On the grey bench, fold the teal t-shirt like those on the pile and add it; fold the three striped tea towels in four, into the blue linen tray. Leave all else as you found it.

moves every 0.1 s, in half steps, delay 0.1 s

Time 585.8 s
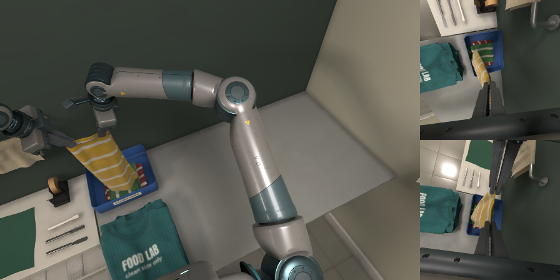C553 R399666381461591511459472587004e510616365 L378666371517591537459473587004e339631270

R498550504501502503500 L500550504501500503500
R498550508 L498548508503500503500
R495548515503502503500 L496548514
R493546519504500502500 L493548519505502503500
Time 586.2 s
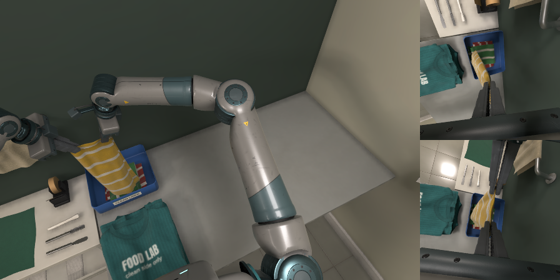C553 R398674382461591512460472587004e510620367 L377674372517591537459472587004e337636270

R491544524505500503500 L491544524
R490542526505500503500 L489542528505500503500
R489542528505500503500 L489540528505500503500
R488540530505500503500 L490540531507500503500
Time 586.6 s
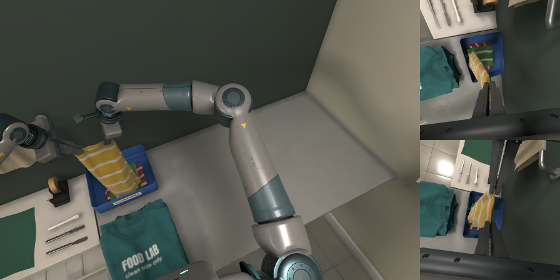C553 R397682385460591513460469586004e509625369 L376682376516591539460470586004e337640271

R490540531505500503500 L488540530507500503500
R489538533507502503500 L488538532507500503500
R488538532506502505500 L488538532507500503500
R488538532506500505500 L488538532
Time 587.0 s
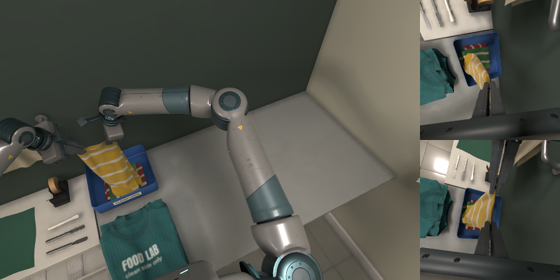C553 R394689390459590516460467585004e507629370 L373689381515589542460466585004e337644273

R488538532505500504500 L488538532505500503500e509516519
R487538534505500503500 L489538533505500503500e509518519
R488538532505500503500 L488538532506500505500
R488536532507500503500 L488536532
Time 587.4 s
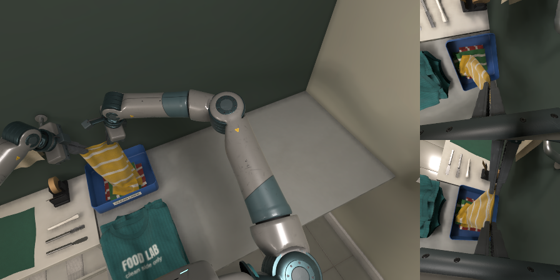C553 R392696396457588518461463584004e506634371 L371696386514588545460464584004e337647275

R488536532 L488538532505500503500
R489538533505502503500 L488538532505500503500
R487538534505502503500 L489538533505500503500
R488538532505502503500 L488536532507500503500
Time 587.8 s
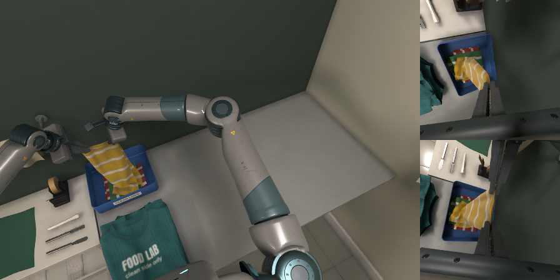C553 R389702401456587521461461583004e503638371 L368702391512587547461461583004e338651277

R488538532505500503500 L488538532
R488536532505500504500 L486538531505500503500
R489538533505500503500 L488536532505500503500
R489538534507500503500 L488538532505500504500
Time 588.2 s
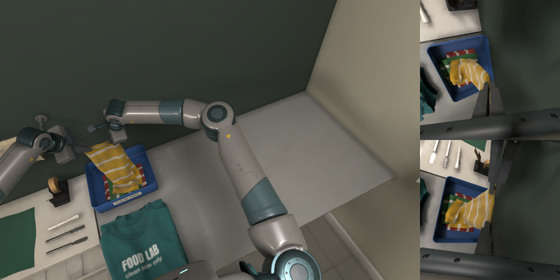C553 R387708407455586523462458582004e500643371 L366708397511586549461458582004e340655280

R487536534 L489536534505500504500
R488536532505500503500 L487536534505500503500
R487534534505502504500 L487536534505500503500
R487536534 L487534534505500503500
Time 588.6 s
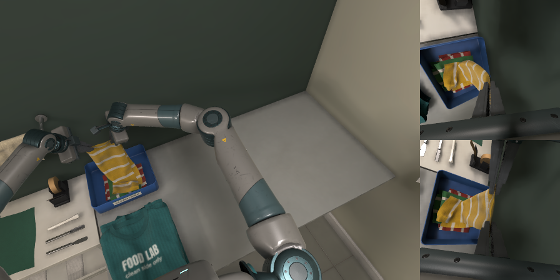C553 R384715412454585525462455581004e497649370 L363715402510585551462456581004e342659283

R487536534505500504500 L487536534505500503500
R488536532505500503500 L487536534505500503500
R488538532505500503500 L488538532505500503500
R490538531505500503500 L488538530
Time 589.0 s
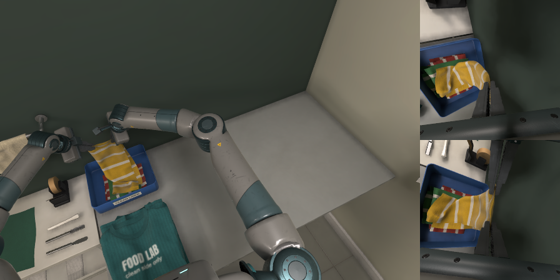C553 R381721418453584527463453580004e493654369 L361721408510584553462453580004e344663287

R489540528505500503500 L489540528505500504500
R491540524 L490540526
R493536519504502502500 L494536522505500504500
R496528514504502502500 L496528514
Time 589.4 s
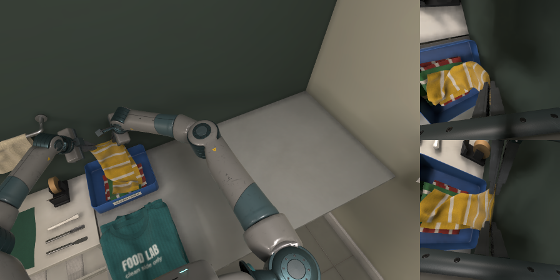C553 R379728423452583529463451579004e489660367 L358728413509583555463451579004e347667290

R500516509 L499516506
hold
L503500499
hold
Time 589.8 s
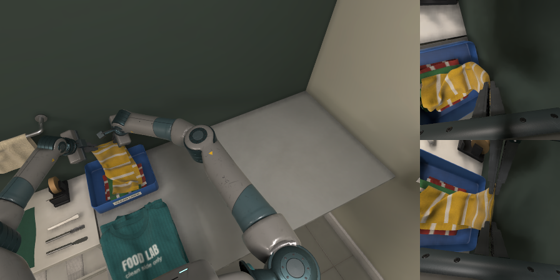C553 R378732425452582530464450579004e487664366 L357732415508582556463450578004e349670292

hold
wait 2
R506496496
L505496498
R508496497
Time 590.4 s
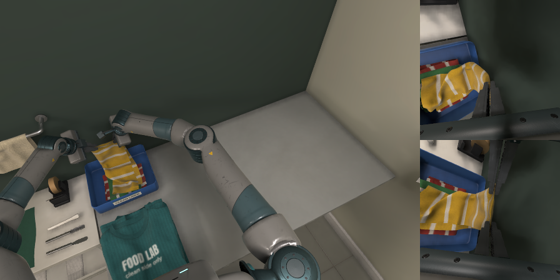C553 R378732425452582530464450579004e486664366 L357732415508582556463450578004e349670292

hold
hold
hold
R506488492 L505488494500500500500
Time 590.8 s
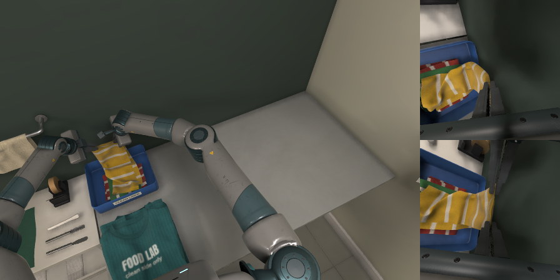C553 R379732425452582530464450579004e487663367 L358732415508582556463450578004e349670292

R509476485498500499500 L509476486498500499500
R514460475 L514460475
R518448466494498499500 L518448466496500498500
R520440461494498499500e522456510 L519440463495502497500
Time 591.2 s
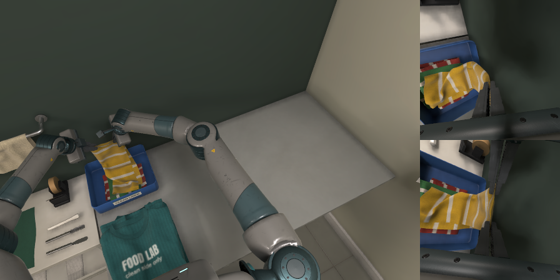C553 R379729423453583530463451579004e489661367 L359729413508583555463451579004e348668291

R521436459494498499500 L520436461
R524438458495500497500 L523438460495502497500
R522440457493500497500 L522438457495500497500
R522440457493500497500 L522440457493500497500
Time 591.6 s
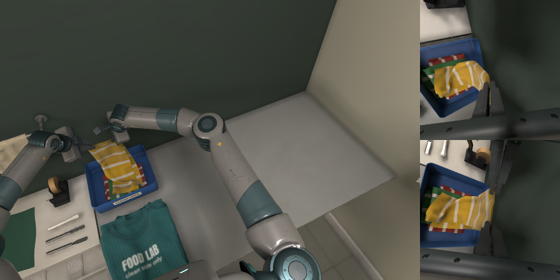C553 R382719417453584527462453580004e494653370 L361719407509584553463453580004e344663287

R523442455 L522440457493500497500
R524442454495500497500 L523442455493500497500
R525442454495500497500 L524442454495500497500
R525442454493500497500 L524442454495500497500e491464482
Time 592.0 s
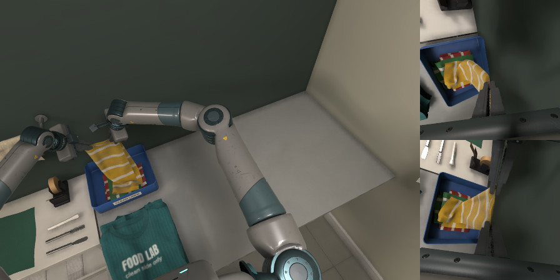C553 R385710410454586524462457582004e498645371 L364710401511586550462457582004e342657283

R525444452493500497500 L525444452495500497500
R525444452493500497500 L525444452493502497500
R526444453493500497500 L525446452493502497500
R526444453493500497500 L524444454493502497500
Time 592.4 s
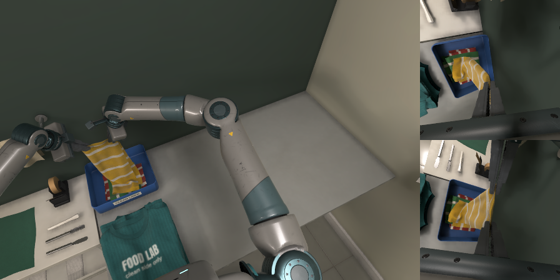C553 R389701403456587521461460583004e502639371 L368701393512587548461460583004e339651279

R525444454493500497500 L524444454493500497500
R524444454493500497500 L525442454493500497500
R524442454493500497500 L524442454493500497500
R524442454493500497500 L524442454493500497500
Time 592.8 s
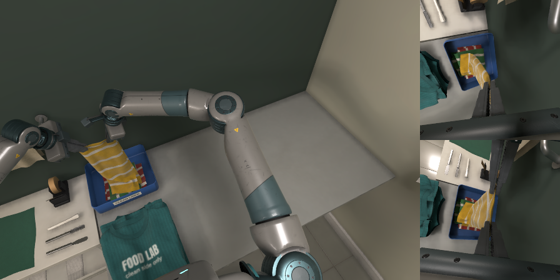C553 R392692396457589518460464585004e505633370 L371692386514589544460464584004e338647275

R525444452493500497500 L525444452493500497500
R525448450493500497500 L525446450492500498500
R527452446492500498500 L527452446492500498500
R528456445493500497500 L526454444492502498500
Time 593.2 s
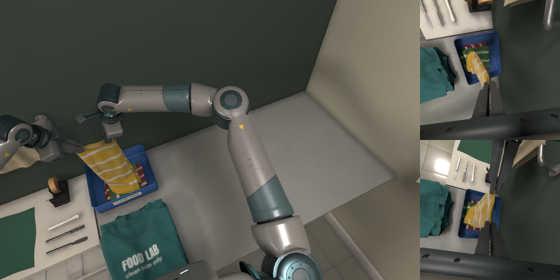C553 R396684388459590514460468586004e508627369 L375684378515590541460468586004e337642272

R527460442493500497500 L525460441493502497500
R523466447 L520466448
R518474457496500498500 L516476457495500497500
R511484472 L511486472496500498500
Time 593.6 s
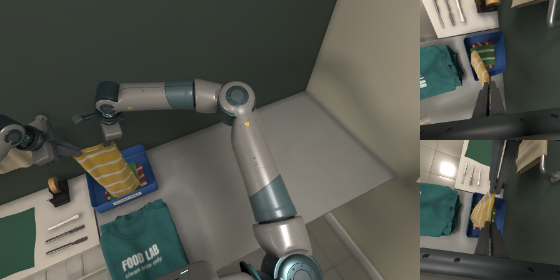C553 R399678380460591512459471587004e511622368 L378678370517591538460471587004e336638268

R509492486
hold
R505498498498500499500
hold
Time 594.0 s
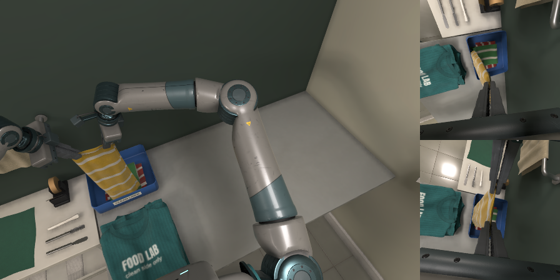C553 R400677377461591511459472587004e512621368 L379677367517591537459472587004e335638267

hold
hold
hold
hold
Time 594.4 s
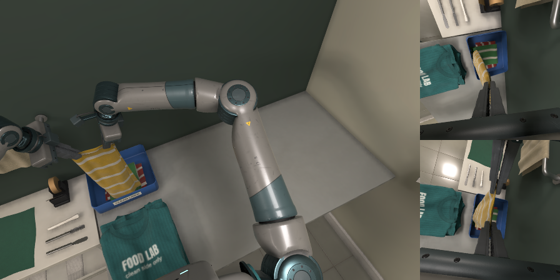C553 R400677377461591510459473587004e512621368 L379677367517591537459472587004e335638267

hold
hold
hold
hold
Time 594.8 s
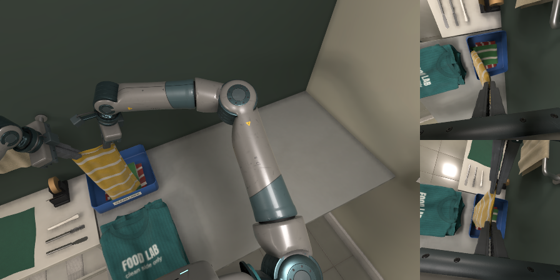C553 R400677377461591510459473587004e512621368 L379677367517591537459472587004e335638267

hold
hold
hold
hold
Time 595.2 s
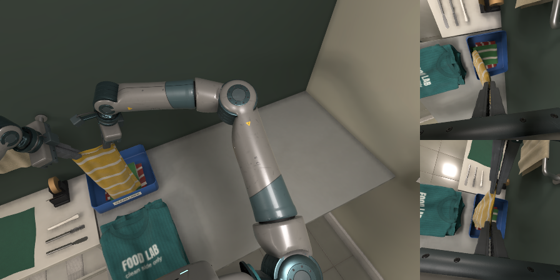C553 R400677377461591510459473587004e512621368 L379677367517591537459472587004e335638267

R503504497e496500500 L504504495
R502512496 L504510495
R502524496 L504522495
R499534497502500501500 L503532499
R497538505 L502538505501500503500
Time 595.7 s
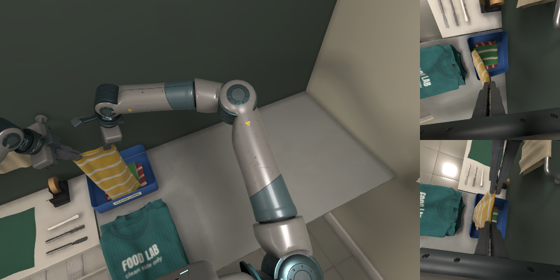C553 R400679377461591510459473587004e512620368 L379679367517591537459472587004e335638266

R497538512504500502500 L499538513503500503500
R493536519503502503500 L495534520505500503500e501514507
R491532524505502504500 L491532524505500503500e502514510
R489528528505502503500 L489528528505500503500
